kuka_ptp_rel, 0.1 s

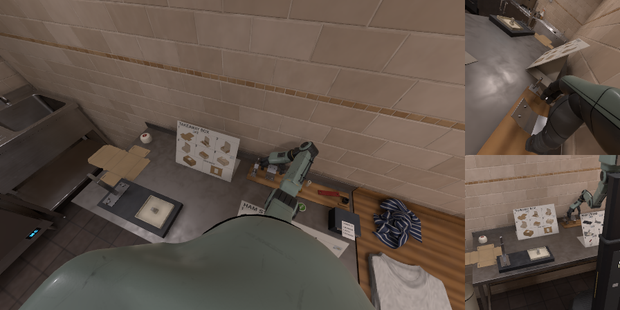R joints 11 36 56 38 -100 -100, 653 12 97, -1 3 -100, -6 100 3, 92, tips 20 0 149, 30 111 150, 8 112 150, -13 49 80. Torso joints 791. Base. Head 24 53. Camera 98 30 913, 55 24 -80, 41 -91 0

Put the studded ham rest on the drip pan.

PTP_REL {A1 0.04, A2 -0.30, A3 -0.53, A4 -0.02, A5 0.90, A6 -0.12}
GRIP(90.7)
SET_index({index_x 0.0, index_y -1.2, index_z 0.0})
SET_middle({middle_x 0.0, middle_y -1.2, middle_z 0.0})
